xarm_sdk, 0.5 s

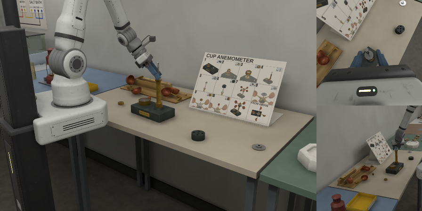R 467 -44 210, 43 -44 -79, -71 -70 0, 42. Base. Camera -444 -1187 594, 58 74 -34, 78 -63 -2
arm.set_servo_cartesian([467.5, -44.3, 209.7, 179.8, -37.8, -45.2])
arm.set_gripper_position(326)
base.move(0.0, 0.0, 0.0)

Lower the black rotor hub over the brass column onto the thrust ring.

arm.set_servo_cartesian([483.0, -83.8, 244.4, 196.0, -34.3, -67.0])
arm.set_gripper_position(597)
base.move(0.1, 0.0, 0.0)
